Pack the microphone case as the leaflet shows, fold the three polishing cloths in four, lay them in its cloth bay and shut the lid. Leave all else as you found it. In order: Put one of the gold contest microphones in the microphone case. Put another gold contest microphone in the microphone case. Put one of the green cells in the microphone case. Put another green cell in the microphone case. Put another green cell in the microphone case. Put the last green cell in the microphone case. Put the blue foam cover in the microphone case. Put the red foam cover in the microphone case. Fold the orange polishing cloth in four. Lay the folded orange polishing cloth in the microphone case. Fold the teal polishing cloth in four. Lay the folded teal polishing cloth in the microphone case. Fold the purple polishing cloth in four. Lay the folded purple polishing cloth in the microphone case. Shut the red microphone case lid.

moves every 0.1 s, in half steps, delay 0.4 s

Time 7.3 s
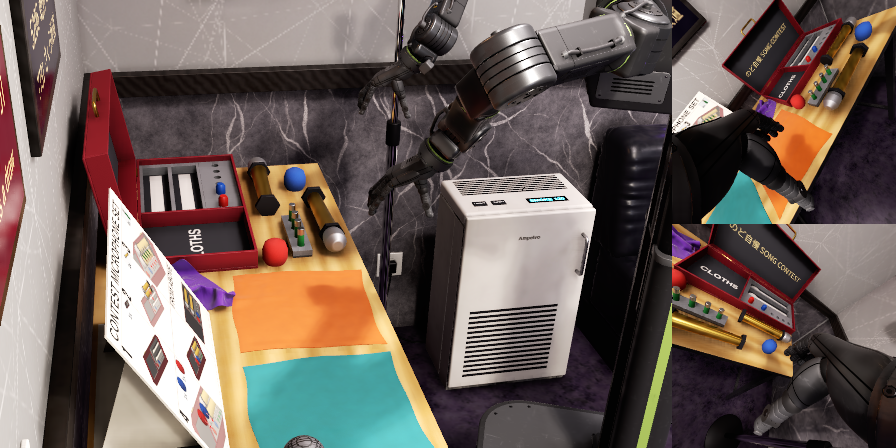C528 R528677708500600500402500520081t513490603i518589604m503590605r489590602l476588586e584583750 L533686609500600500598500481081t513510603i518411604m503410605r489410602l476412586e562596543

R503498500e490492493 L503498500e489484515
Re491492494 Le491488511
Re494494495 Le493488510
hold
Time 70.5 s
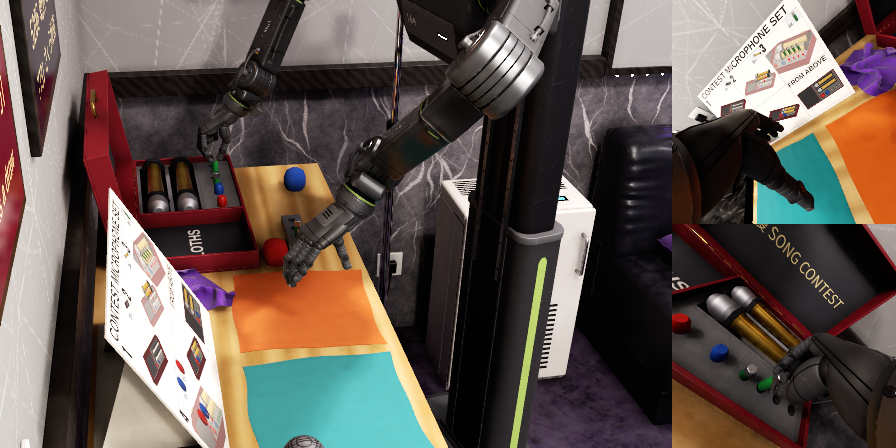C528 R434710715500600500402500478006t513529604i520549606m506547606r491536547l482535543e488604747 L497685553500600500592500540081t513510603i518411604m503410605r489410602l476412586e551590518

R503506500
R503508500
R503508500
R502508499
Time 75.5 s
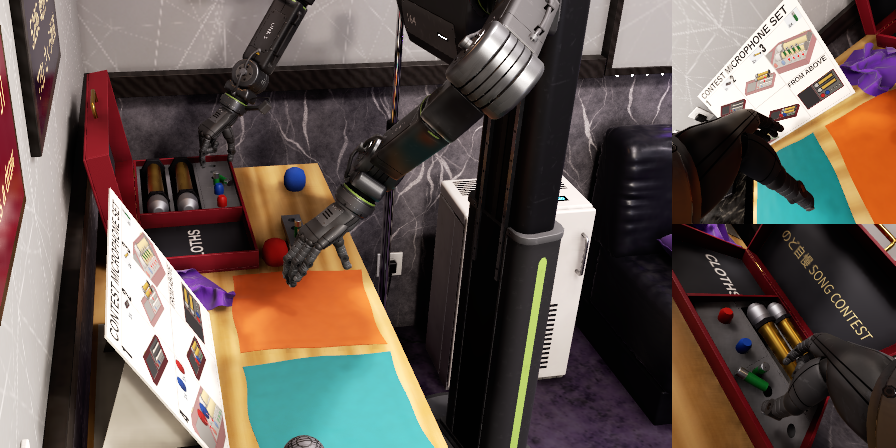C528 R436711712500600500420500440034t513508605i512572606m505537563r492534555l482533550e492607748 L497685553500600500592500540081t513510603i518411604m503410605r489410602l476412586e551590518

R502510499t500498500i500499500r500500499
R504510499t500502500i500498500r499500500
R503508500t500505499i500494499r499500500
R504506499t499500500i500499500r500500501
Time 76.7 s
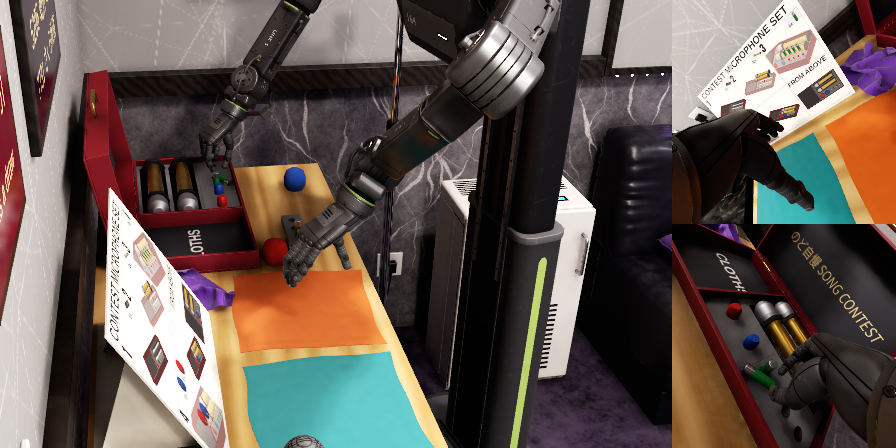C528 R436715712500600500422500438010t513523604i513555605m505536562r491534555l482533549e494612748 L497685553500600500592500540081t513510603i518411604m503410605r489410602l476412586e551590518

R503508500
R503512500
R503514500
R502516499
R502516499
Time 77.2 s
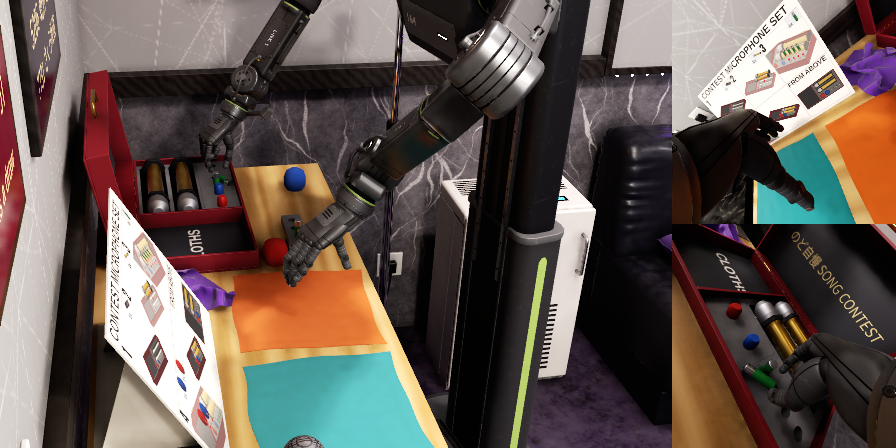C528 R436715712500600500422500438014t513521604i512557605m505537563r491534556l482533550e494612748 L497685553500600500592500540081t513510603i518411604m503410605r489410602l476412586e551590518

R502514499
R503514498
R502510499
hold
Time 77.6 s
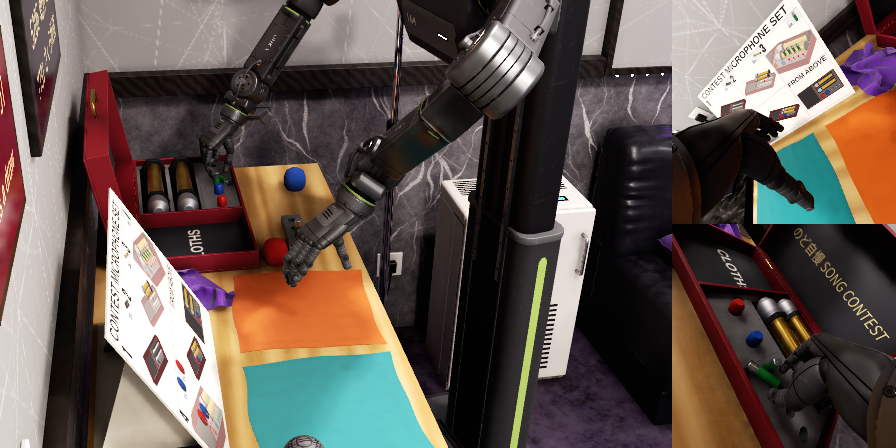C528 R436718712500600500422500438014t513521604i512557605m505537563r491534556l482533550e495615747 L497685553500600500592500540081t513510603i518411604m503410605r489410602l476412586e551590518

hold
hold
Rt500503500i500497500
Rt500504500i500496500
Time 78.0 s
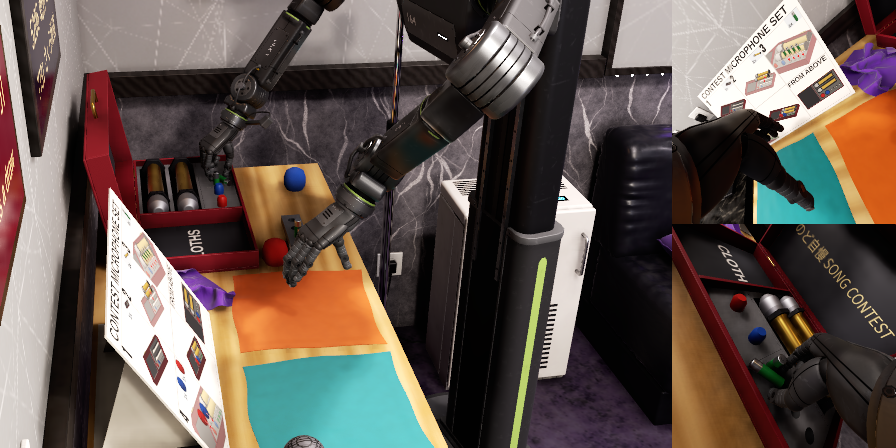C528 R436720712500600500422500438014t513521604i512557605m505537563r491534556l482533550e495618745 L497685553500600500592500540081t513510603i518411604m503410605r489410602l476412586e551590518

Rt500504500
Rt500504500i500496500
Rt500503500i501496500
Rt500503500i501496500
Rt500503500i501495500
Rt500504500
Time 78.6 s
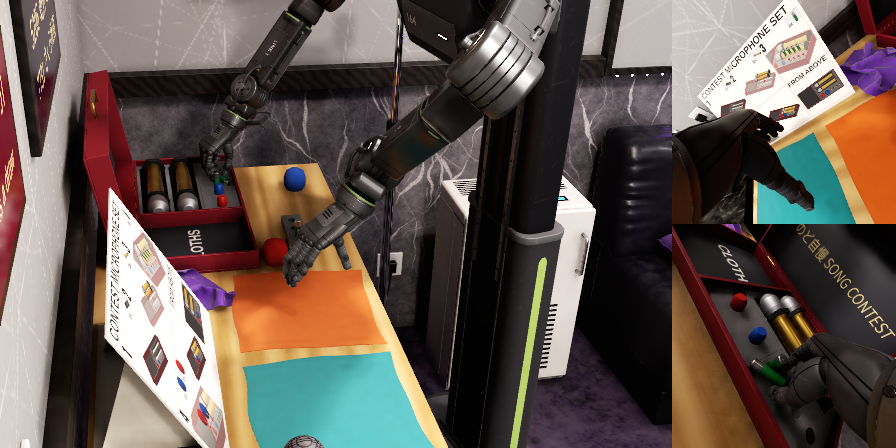C528 R436720711500600500422500438009t513524604i513554605m505536563r491534556l482533550e495618745 L497685553500600500592500540081t513510603i518411604m503410605r489410602l476412586e551590518

Rt500502499i500497499r500500499
Rt501506498i501493497m500500498r500500498l500500498
Rt501511496i502489495m500500497r500500497
Ri502490496l501500498
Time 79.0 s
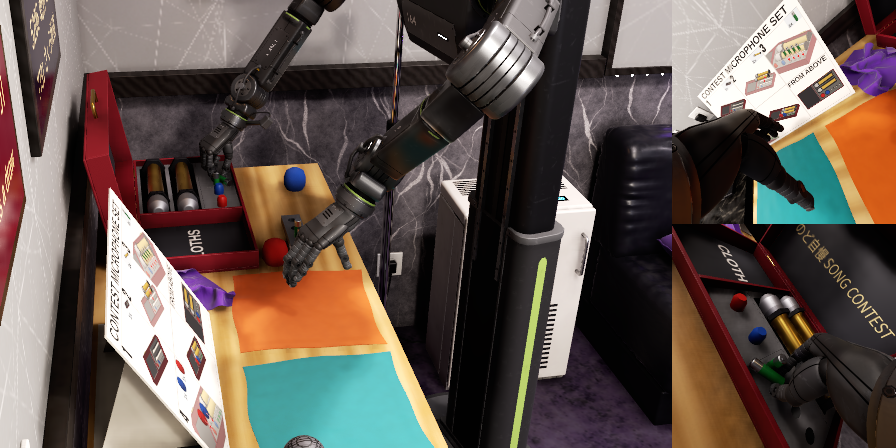C528 R436720711500600500422500438004t513527604i513551606m505537563r491534556l482533550e495618745 L497685553500600500592500540081t513510603i518411604m503410605r489410602l476412586e551590518

Rm500500497r500500498l501501498
Rm500500497r500500498
Rr500500498l500500498
Rm500500497r500500498l500500498
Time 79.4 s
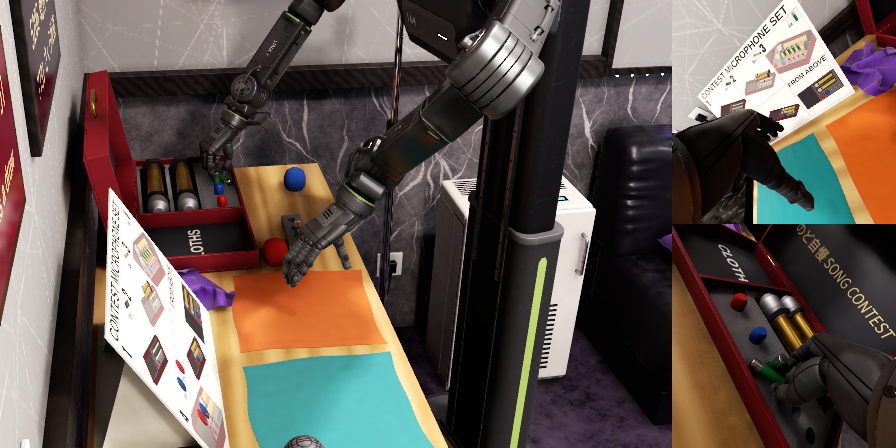C528 R436720712500600500422500438003t513528604i514549605m505537560r492534554l482533549e495618745 L497685553500600500592500540081t513510603i518411604m503410605r489410602l476412586e551590518

hold
Rm500500498r500500498l500500498
Rm500500498r500500498
hold
hold
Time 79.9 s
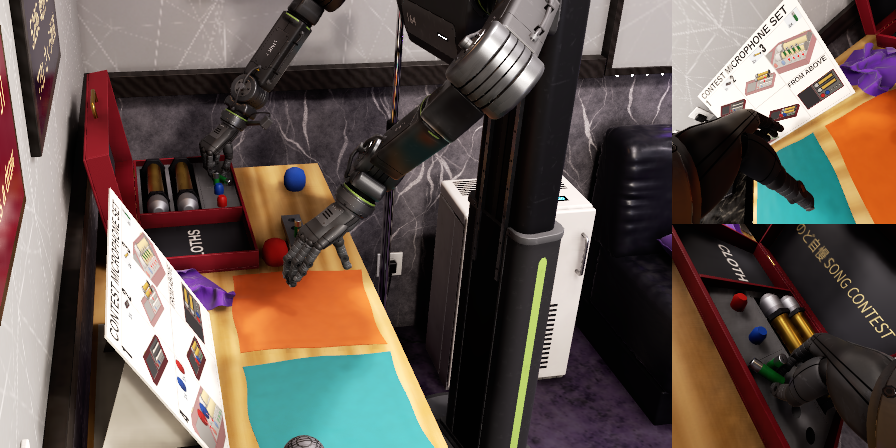C528 R436720712500600500422500438003t513528604i514550605m505537556r492534551l482534546e495618745 L497685553500600500592500540081t513510603i518411604m503410605r489410602l476412586e551590518

R503494500m500501498r500501499l500501499
R503490500
R503486500
R503484500
R504482502t502511497r500501499l500501499
R505480504
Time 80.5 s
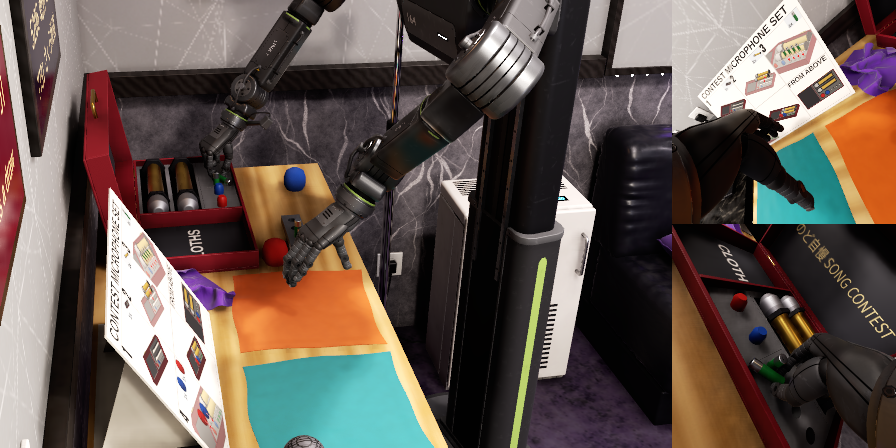C528 R436720712500600500422500438003t513528604i514550605m505537554r492534549l482534544e495618745 L497685553500600500592500540081t513510603i518411604m503410605r489410602l476412586e551590518

R508478504
R506476505
R508476504
R508476504
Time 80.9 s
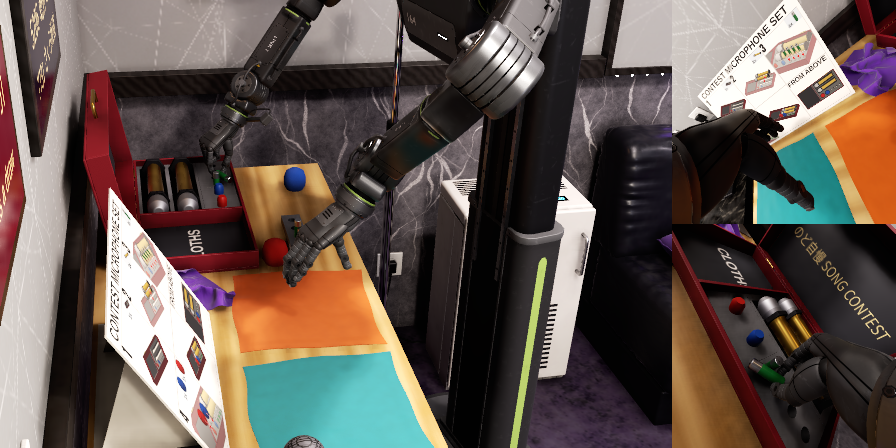C528 R436718712500600500422500438003t513528604i514550605m505538552r492535548l482535543e495615747 L497685553500600500592500540081t513510603i518411604m503410605r489410602l476412586e551590518

hold
hold
hold
hold
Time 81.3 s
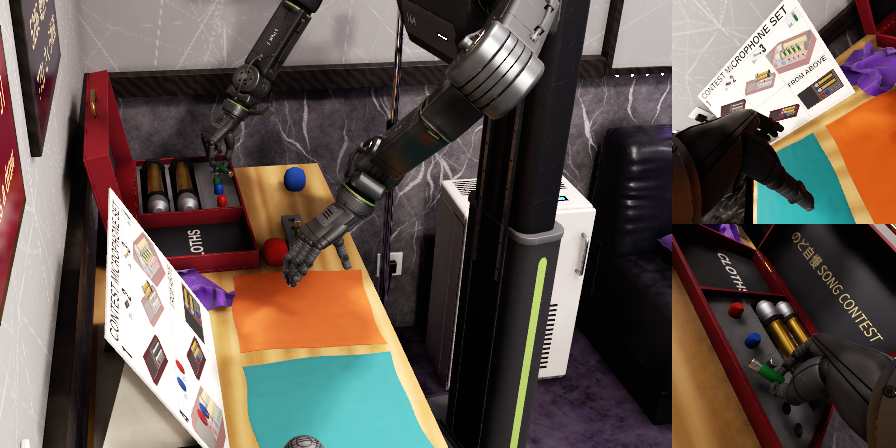C528 R437715712500600500422500438003t514528604i514550605m505538552r492535547l481535542e495611749 L497685553500600500592500540081t513510603i518411604m503410605r489410602l476412586e551590518

R530500498
R558504495
R580506495
R580510495
R570520494
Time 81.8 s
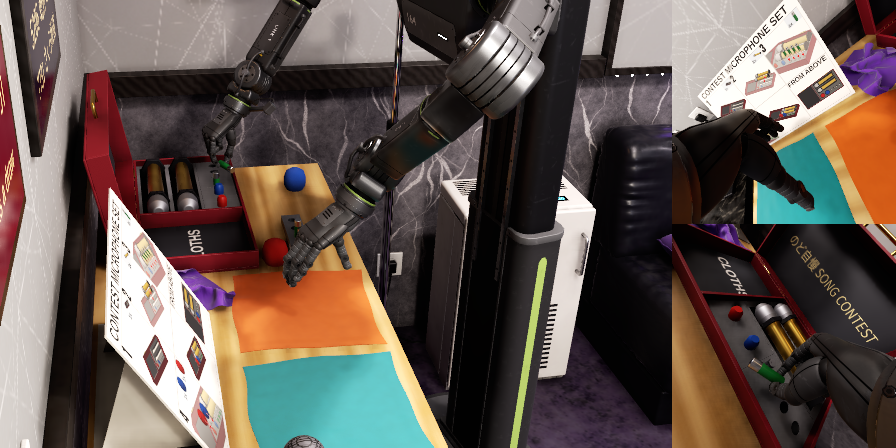C528 R438712713500600500422500438003t514528604i514550605m505538552r492535547l481535542e495609749 L497685553500600500592500540081t513510603i518411604m503410605r489410602l476412586e551590518

R555530495e521524502
R541540495e522534497
R529544496e521540492
R520538498e521540492
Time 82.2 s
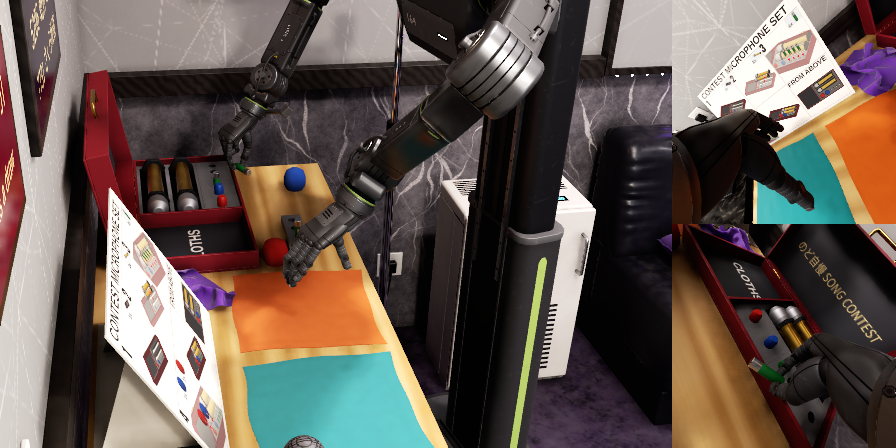C528 R449713712500600500422500438003t514528604i514550605m505538552r492535547l481535542e499608752 L497685553500600500592500540081t513510603i518411604m503410605r489410602l476412586e551590518

R514530500e519532492
R510522500e515524494
R506518501e510520493
R503516500
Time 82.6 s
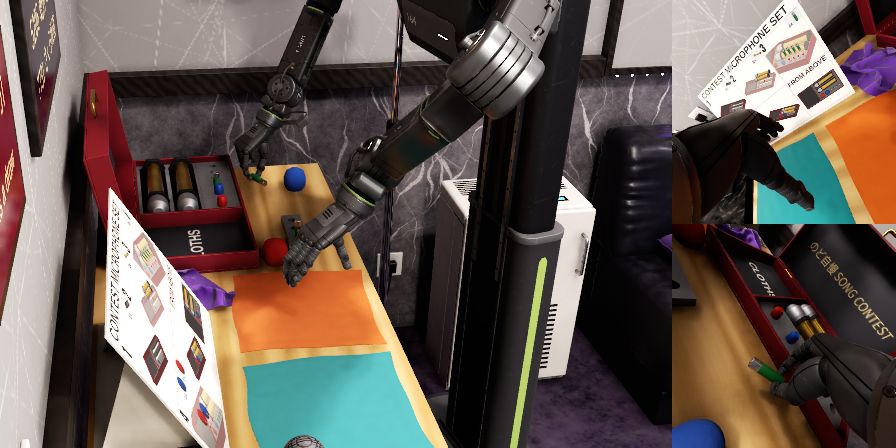C528 R457720711500600500422500438003t514528604i514550605m505538552r492535547l481535542e503613752 L497685553500600500592500540081t513510603i518411604m503410605r489410602l476412586e551590518

R501512502
R502508499
hold
hold
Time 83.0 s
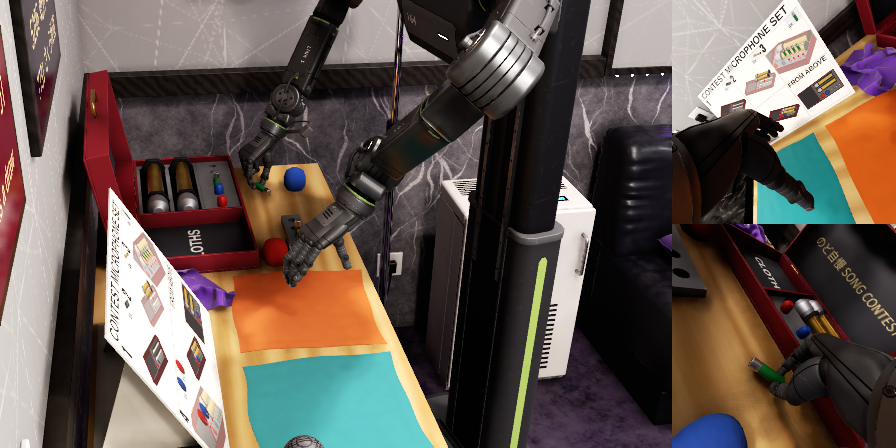C528 R459725710500600500422500438003t514528604i514550605m505538552r492535547l481535542e506618751 L497685553500600500592500540081t513510603i518411604m503410605r489410602l476412586e551590518

hold
Rt501508497i500493498r500501500
Rt500503499i500498499
Rt500499500i500501500r500499500
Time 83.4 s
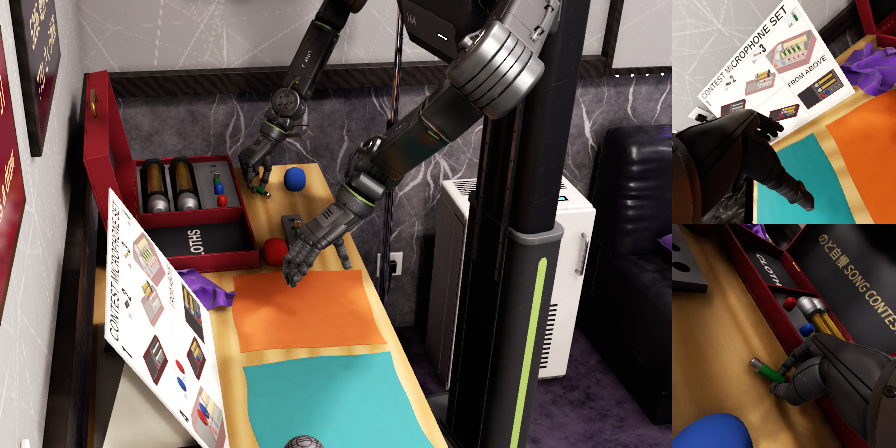C528 R458727710500600500422500438003t514528604i514550605m505538552r492535547l481535542e507620750 L497685553500600500592500540081t513510603i518411604m503410605r489410602l476412586e551590518

Rt500499500r500499500
hold
Rt500499500i501500500
Rt500496500i500503500
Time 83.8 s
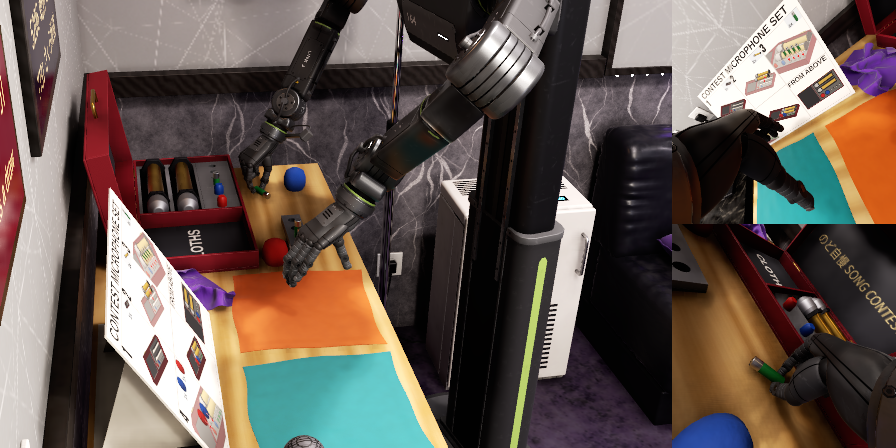C528 R458727710500600500422500438004t514528604i513551605m505538552r492536547l481535542e507620750 L497685553500600500592500540081t513510603i518411604m503410605r489410602l476412586e551590518

Ri500504500
Ri500503500m500500502r500500501l500500501
Rt500498500i499502500m500499505r500499503l501498502
Rt500496500i499503500l500499503
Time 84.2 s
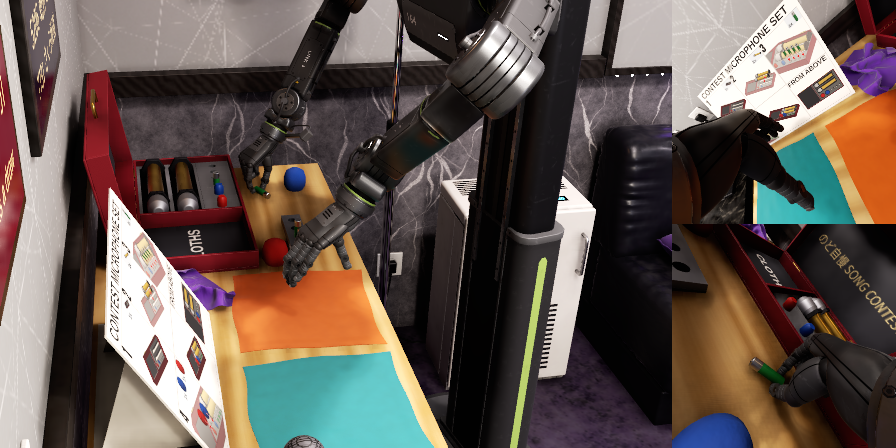C528 R458727710500600500422500438006t513526604i514552605m505538552r492535547l481535542e507620750 L497685553500600500592500540081t513510603i518411604m503410605r489410602l476412586e551590518

Ri499504500m500500505r500499506l501498505
Rt499497500m500500505
Rm500500505l500500503
Rr500500502l500500501
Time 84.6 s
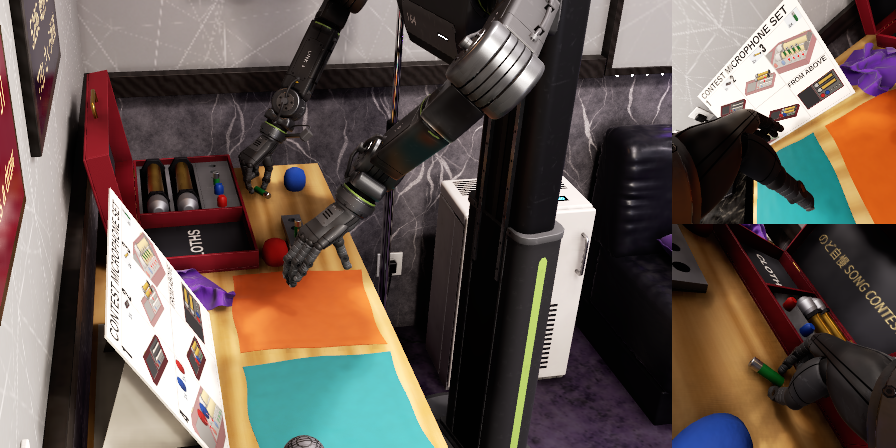C528 R458727710500600500422500438011t513523604i514555605m505537554r492535548l482535543e507620750 L497685553500600500592500540081t513510603i518411604m503410605r489410602l476412586e551590518

Rl500500502
hold
hold
R502490499
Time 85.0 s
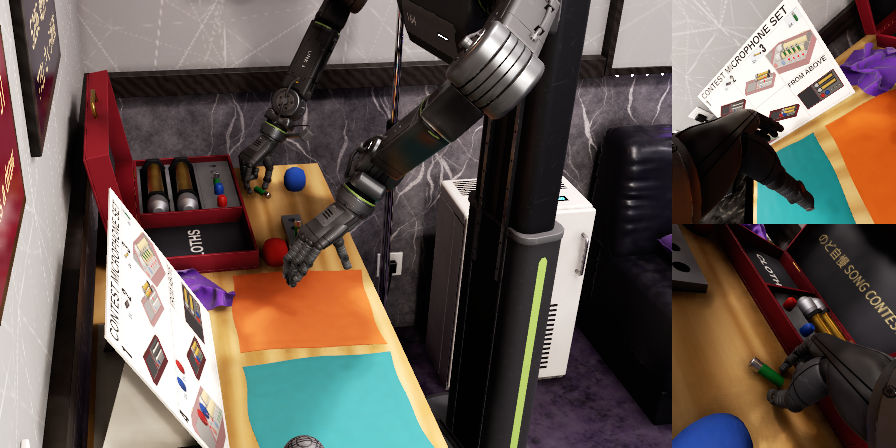C528 R458727710500600500422500438016t513519604i513559605m505537561r492534554l482533548e507620750 L497685553500600500592500540081t513510603i518411604m503410605r489410602l476412586e551590518

R503480498
R504474495502500503500
R507478493505498507500
R507484490512498513500
R512488489521498519500
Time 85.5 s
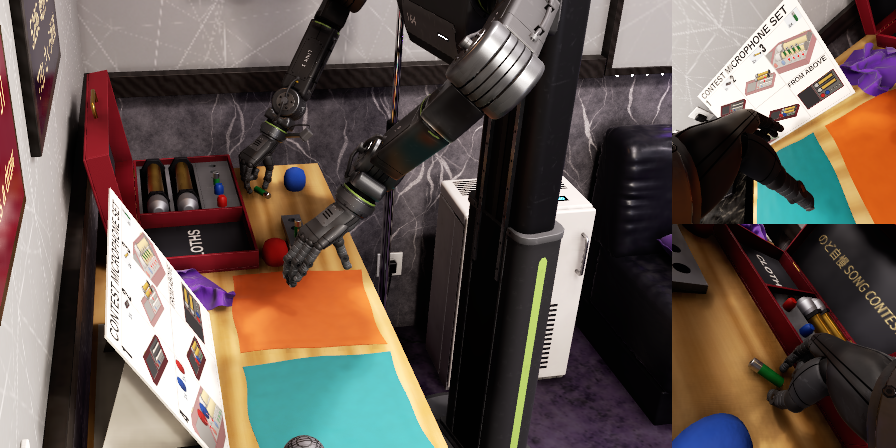C528 R458726710500600500422500438017t512519604i513560605m505537562r492533555l482533550e507620750 L497685553500600500592500540081t513510603i518411604m503410605r489410602l476412586e551590518

R513492488526498523500
R516496488529498524500
R515498487529498524500
R517498486530498525500e495522486
